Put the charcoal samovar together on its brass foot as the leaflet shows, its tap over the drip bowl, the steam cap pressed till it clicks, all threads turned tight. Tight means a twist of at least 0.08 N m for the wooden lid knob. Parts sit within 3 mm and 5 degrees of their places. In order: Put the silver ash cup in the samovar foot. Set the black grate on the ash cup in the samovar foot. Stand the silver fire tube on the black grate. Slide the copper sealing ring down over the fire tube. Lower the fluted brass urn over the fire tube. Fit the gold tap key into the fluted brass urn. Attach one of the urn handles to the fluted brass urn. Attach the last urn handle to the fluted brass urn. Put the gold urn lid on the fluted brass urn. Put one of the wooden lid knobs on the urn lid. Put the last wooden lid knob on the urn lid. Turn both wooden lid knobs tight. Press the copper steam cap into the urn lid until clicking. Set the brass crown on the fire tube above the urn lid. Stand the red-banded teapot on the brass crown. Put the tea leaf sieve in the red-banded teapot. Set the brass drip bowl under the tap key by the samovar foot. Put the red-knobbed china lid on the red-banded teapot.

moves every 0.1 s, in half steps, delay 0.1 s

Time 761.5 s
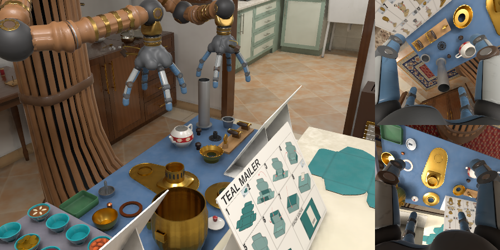C527 R471616541500600500590500544195t500390679i609500679m500609679r391500679e385554483 L537626617500600500464500407195t500610679i610500679m500390679r390500679e494575710

hold
hold
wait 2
R499502504
R496502505
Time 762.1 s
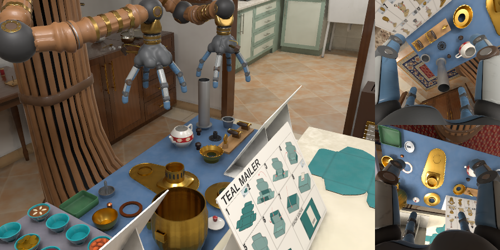C527 R470616542500600500591500541195t500390679i609500679m500609679r391500679e385555483 L537626617500600500464500407195t500610679i610500679m500390679r390500679e494575710

hold
hold
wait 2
L501500504498502499500
L503496505499508497500
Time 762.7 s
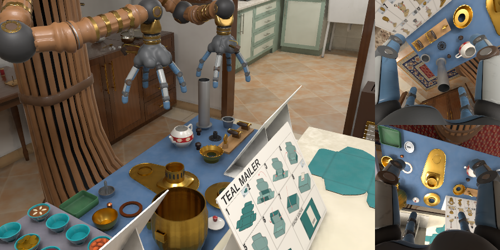C527 R470616543500600500591500541195t500390679i609500679m500609679r391500679e385555483 L537626617500600500464500407195t500610679i610500679m500390679r390500679e494575710

L503494505499512497500
L504494508499514497500e512482508
L505492510499518496500
L507488511499524496500
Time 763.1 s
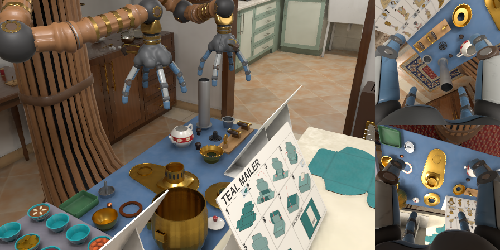C527 R470616543500600500591500541195t500390679i609500679m500609679r391500679e385555483 L538625618501600499457500410195t500610679i610500679m500390679r390500679e495573712

L508488513497528495500e515476520
L510488516498532493500e517472525
L509486518500534494500e517470526
R499500502 L506486519500538494500e515470526
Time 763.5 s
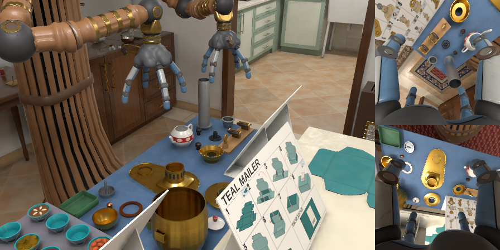C527 R470616543500600500591500541195t500390679i609500679m500609679r391500679e385555483 L540622620506600498439502421195t500610679i610500679m500390679r390500679e497569717

L508486521500542494500e515466532
L504488527502544494500e514464534
L503486528502546492500e512462535
L502488532502548492500e510460539
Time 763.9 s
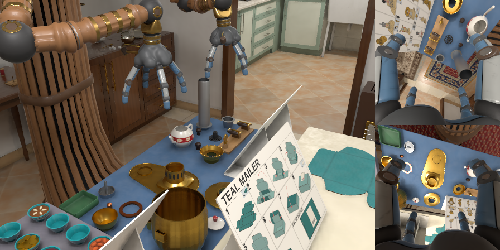C527 R470616543500600500591500541195t500390679i609500679m500609679r391500679e385555483 L542620623509599496420505440195t500610679i610500679m500390679r390500679e500562725

L499492535504550495500e510458541
L496492539506550496500e508456540
L493494542506552496500e505454542
L490496543506552496500e502456545
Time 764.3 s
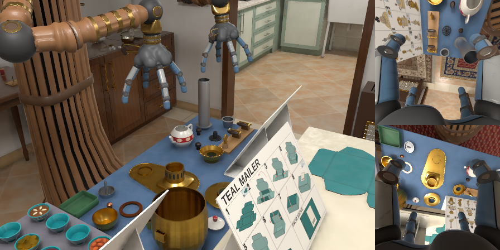C527 R470616543500600500591500541195t500390679i609500679m500609679r391500679e385555483 L542617632513599495403512479195t500610679i610500679m500390679r390500679e501553735

L487498546508552496500e502452545
L484500549509554499500e500450544
L481504553509554499500e497450543
L476506553508552501500e494450544
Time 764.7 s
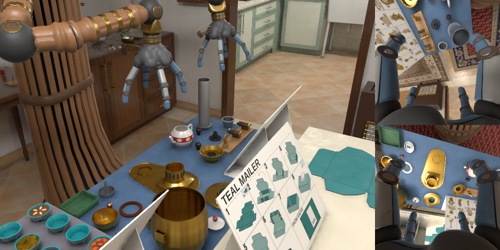C527 R470616543500600500591500541195t500390679i609500679m500609679r391500679e385555483 L540616641514599495403515521195t500610679i610500679m500390679r390500679e501543745

L474506555508550501500e493450542
L473506556508548502500e489456541
L471506558510546503500e490452539
L469508557509546505500e488454536
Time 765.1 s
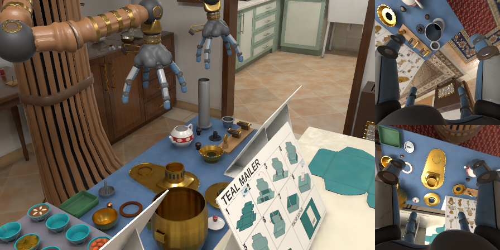C527 R470616543500600500591500541195t500390679i609500679m500609679r391500679e385555483 L535617652513599495416514553195t500610679i610500679m500390679r390500679e498533756

L466508554507544504500e486454536
L466508552507540504500e484458535
L464506551506538506500e486456529
L465506550504536506500e485458527
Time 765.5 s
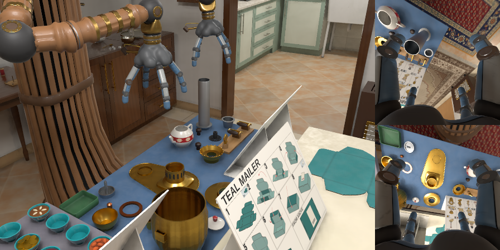C527 R470616543500600500591500541195t500390679i609500679m500609679r391500679e385555483 L528619665509600497443508581195t500610679i610500679m500390679r390500679e494523764

L466508546504532506500e486464525
L467506542504528508500e487468521
L469504536502526507500e488468517
L472504535503522505500e489472513
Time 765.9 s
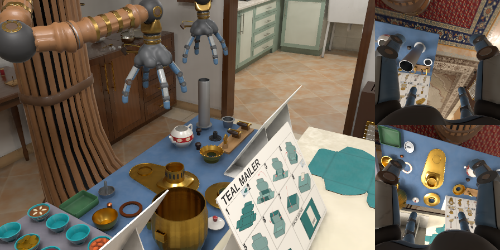C527 R470616543500600500591500541195t500390679i609500679m500609679r391500679e385555483 L520620675505600499465503594195t500610679i610500679m500390679r390500679e490516771

L476504530503518503500e492474512
L477504524503516505500
L481502519501514504500
L485502514499510502500
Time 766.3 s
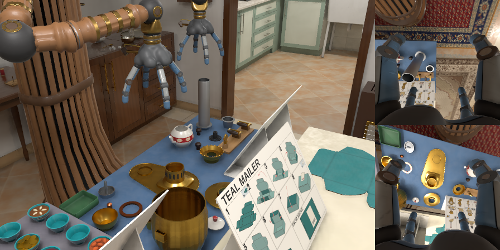C527 R470616543500600500591500541195t500390679i609500679m500609679r391500679e385555483 L515621682501600500480500598195t500610679i610500679m500390679r390500679e487510774

L491502510
L494500504502502501500
hold
hold
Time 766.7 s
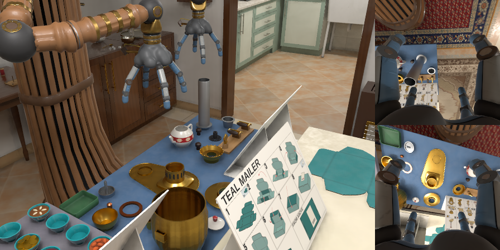C527 R470616543500600500591500541195t500390679i609500679m500609679r391500679e385555483 L513621684500600500485500599195t500610679i610500679m500390679r390500679e486509776

hold
L497502501
hold
hold
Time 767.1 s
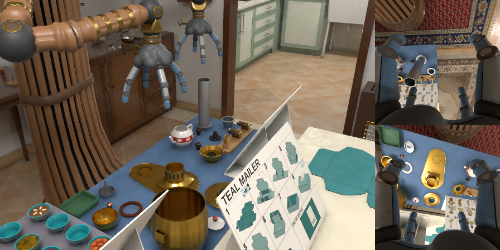C527 R470616543500600500591500541195t500390679i609500679m500609679r391500679e385555483 L513621684500600500485500599195t500610679i610500679m500390679r390500679e486509776

L496500499
hold
hold
hold
L498502499 B500497497
